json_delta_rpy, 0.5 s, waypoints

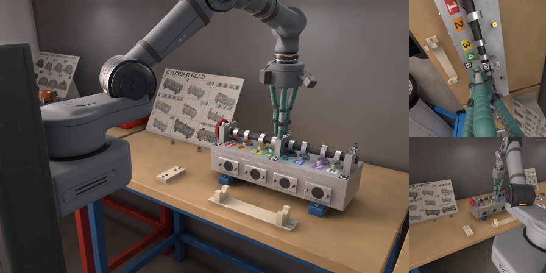R 612 -199 1013, 0 0 -100, 91 42 0, 12. Base. Camera -322 -613 1359, 76 56 -34, 59 -80 0

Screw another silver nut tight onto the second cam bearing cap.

{"arm": {"position": {"x": -0.1, "y": 0.5, "z": -0.2}, "rotation": {"roll": -0.1, "pitch": 0.2, "yaw": -49.7}, "grip": 0.05}, "base": {"forward": -0.1, "left": -0.5, "turn_left": 0.0}}
